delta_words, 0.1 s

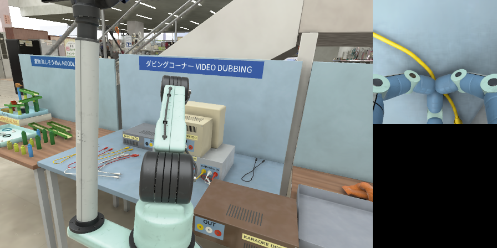R -57 621 1055, 0 100 0, 63 0 78, 0, tips 0 -8 133, 8 4 133, -7 4 133. Base. Camera 622, 1 29 96, 100 -4 0

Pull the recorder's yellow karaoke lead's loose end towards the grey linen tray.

R right 1 up 24 near 7 tipaway 0 close 1t500507495i490495493m510495493 B500500500
